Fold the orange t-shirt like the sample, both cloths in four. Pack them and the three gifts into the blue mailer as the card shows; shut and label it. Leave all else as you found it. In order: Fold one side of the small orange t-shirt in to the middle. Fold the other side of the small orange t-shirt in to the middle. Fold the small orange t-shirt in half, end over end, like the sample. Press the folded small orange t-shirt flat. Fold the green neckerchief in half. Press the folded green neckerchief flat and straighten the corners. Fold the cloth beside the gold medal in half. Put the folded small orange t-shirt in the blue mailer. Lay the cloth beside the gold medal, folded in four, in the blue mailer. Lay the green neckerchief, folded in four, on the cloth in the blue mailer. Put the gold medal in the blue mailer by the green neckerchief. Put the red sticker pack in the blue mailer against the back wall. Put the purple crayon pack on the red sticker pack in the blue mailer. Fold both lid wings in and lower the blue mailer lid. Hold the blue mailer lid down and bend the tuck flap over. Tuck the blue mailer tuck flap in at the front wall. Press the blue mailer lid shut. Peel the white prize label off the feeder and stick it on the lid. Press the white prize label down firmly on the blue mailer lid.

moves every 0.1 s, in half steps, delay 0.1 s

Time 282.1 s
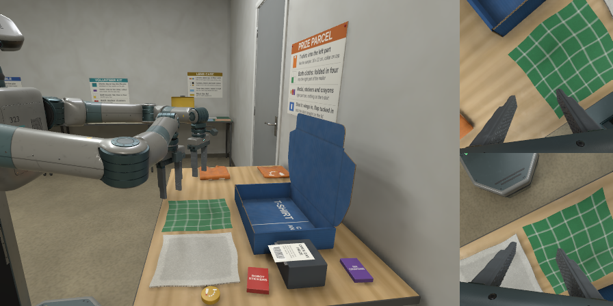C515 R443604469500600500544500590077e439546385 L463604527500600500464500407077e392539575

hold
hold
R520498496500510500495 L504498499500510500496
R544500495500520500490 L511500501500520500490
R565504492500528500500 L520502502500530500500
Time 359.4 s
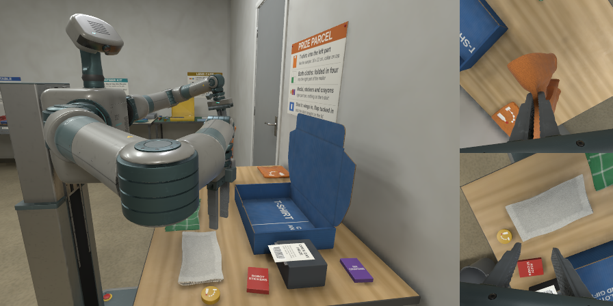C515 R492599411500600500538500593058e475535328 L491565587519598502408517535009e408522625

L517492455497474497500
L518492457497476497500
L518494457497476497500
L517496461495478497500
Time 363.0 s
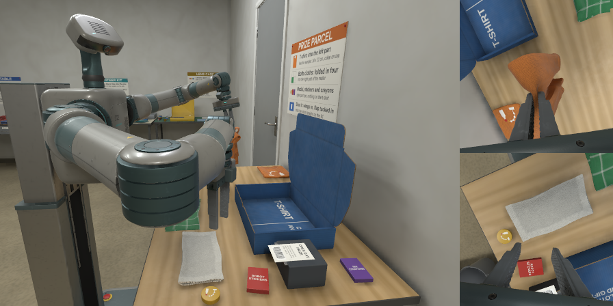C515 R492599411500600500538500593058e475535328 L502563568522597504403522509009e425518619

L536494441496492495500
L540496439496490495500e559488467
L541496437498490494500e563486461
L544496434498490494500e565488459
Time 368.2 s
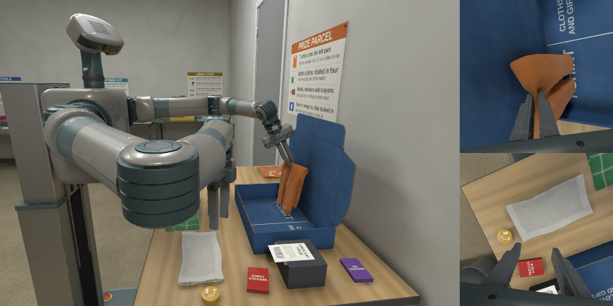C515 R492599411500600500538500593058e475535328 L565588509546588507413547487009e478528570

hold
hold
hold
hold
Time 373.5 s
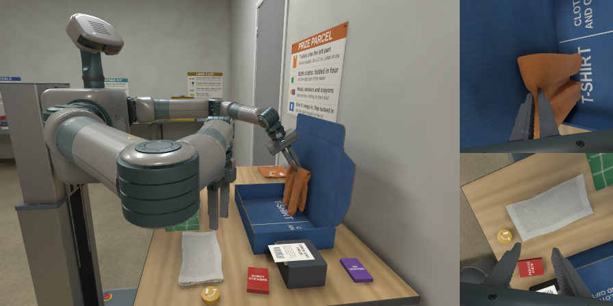C515 R492599411500600500538500593058e475535328 L573594510556583508418556488009e478533569

L483528499
L472526498499500496500
L466522498
L461522497
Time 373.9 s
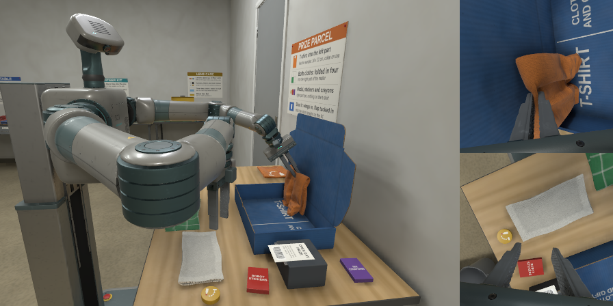C515 R492599411500600500538500593058e475535328 L570599510558581508420558488009e477536571

L461522495
L463522497
L468520497
L470518497
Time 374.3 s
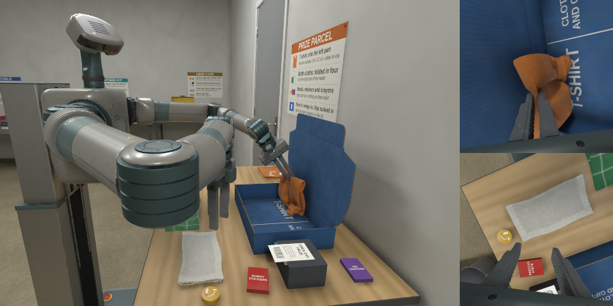C515 R492599411500600500538500593058e475535328 L563603509558581508420559488009e476539573

L470518497
L472518496
L472518498
L474516498
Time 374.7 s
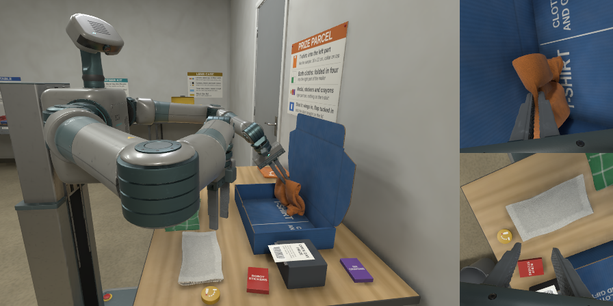C515 R492599411500600500538500593058e475535328 L559606508558581508420559488009e475541574

L477514499
L485508498
hold
hold
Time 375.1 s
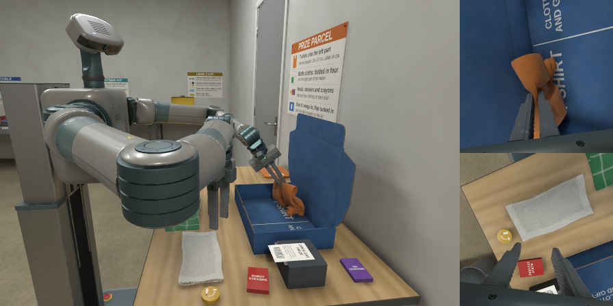C515 R492599411500600500538500593058e475535328 L556609508558581508420558488009e474542575

hold
L496498501
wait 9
L496486501
L494476500
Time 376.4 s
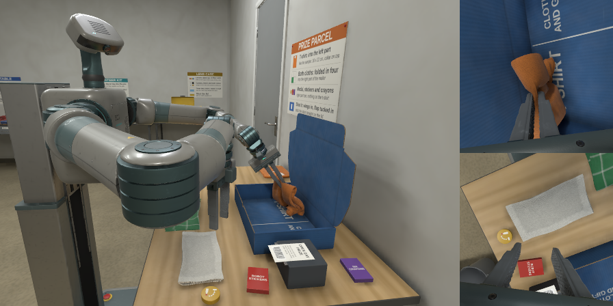C515 R492599411500600500538500593058e475535328 L556608508558581508420558488009e474542575

L489468499e502480499
L487466500e501478502
L483468499e501480502
L479474500e501484502
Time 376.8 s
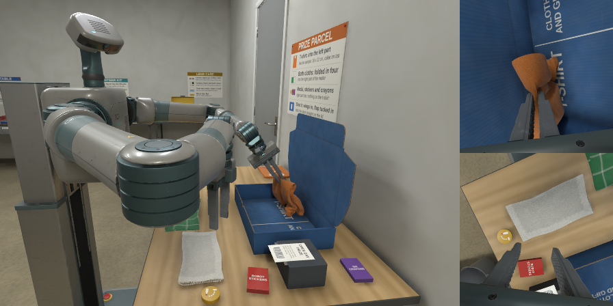C515 R492599411500600500538500593058e475534328 L554603508558581508420559488009e474539576

L476482497
L472486498
L465492496
L461494495
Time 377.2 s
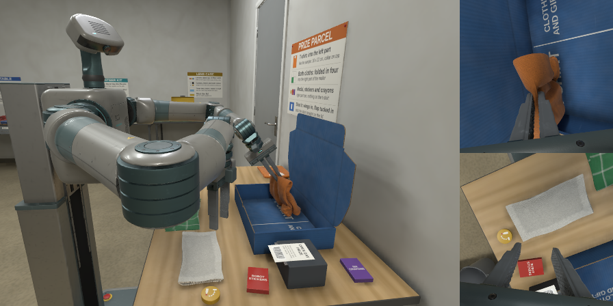C515 R492599411500600500538500593058e475535328 L550601507558581508420559488009e473537578

L458496494
L459498496
L461500497
L463504497
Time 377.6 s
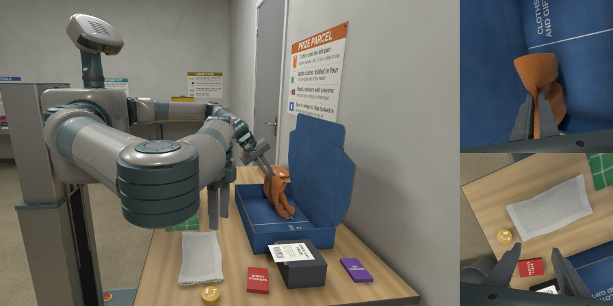C515 R492599411500600500538500593058e475535328 L544601506558581508420559488009e472537579

L465508496
L467510496
L472512496
L474510498
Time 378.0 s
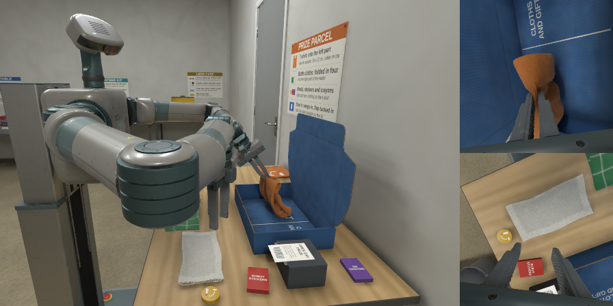C515 R492599411500600500538500593058e475535328 L538603505558581508420559488009e472539580

L483508499
hold
L496500501
hold
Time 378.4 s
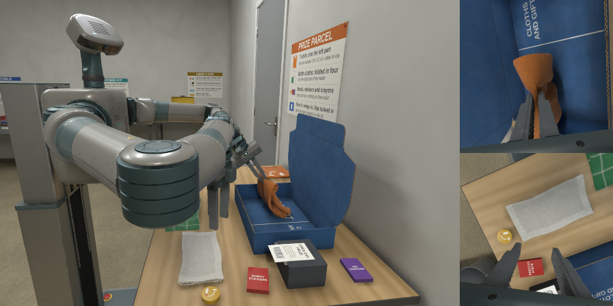C515 R492599411500600500538500593058e475535328 L536604505558581508420558488009e471540580

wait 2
L496498501
L489502499
L480506498
L476510497
L472510498
L472512498
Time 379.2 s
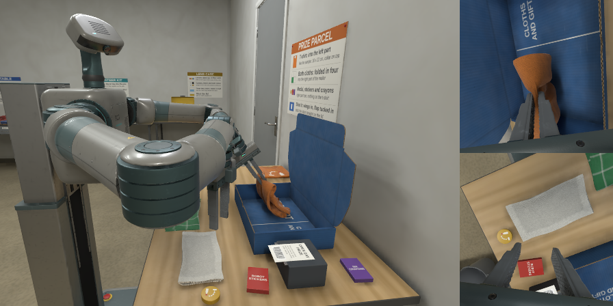C515 R492599411500600500538500593058e475535328 L533605504558581508420559488009e471541580

L472514498
L472518498
L474520498
L474522496
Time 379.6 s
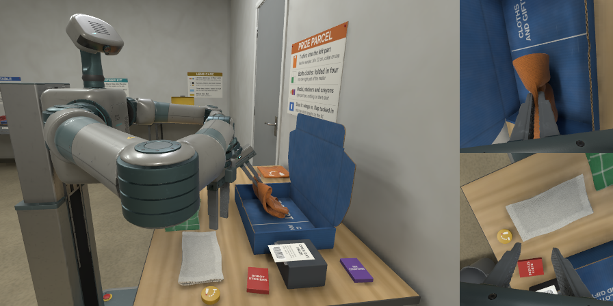C515 R492599411500600500538500593058e475535328 L529608504558581508420558488009e470543581

L474522498
L472526498
L472528498
L472530498
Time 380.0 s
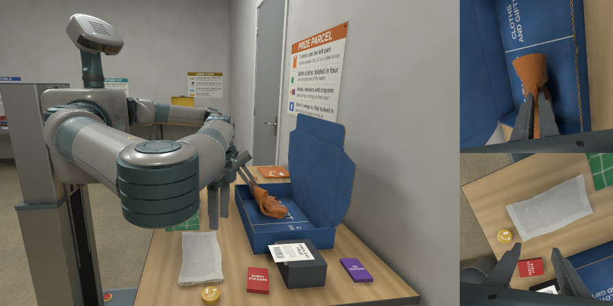C515 R492599411500600500538500593058e475535328 L525612503558581508420559488009e470547581

L476532497e500520492
L480532498
L485534498
L492534500
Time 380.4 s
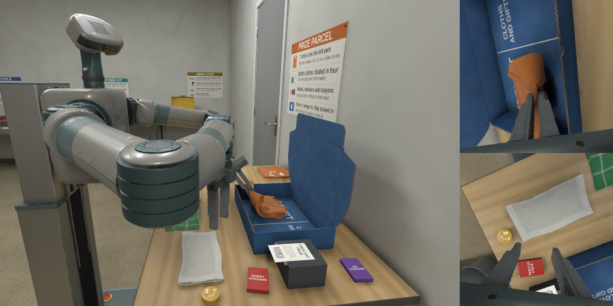C515 R492599411500600500538500593058e475535328 L521619503558581508420559488009e470550580

L498534501
L507534502
L511534503
L516530503
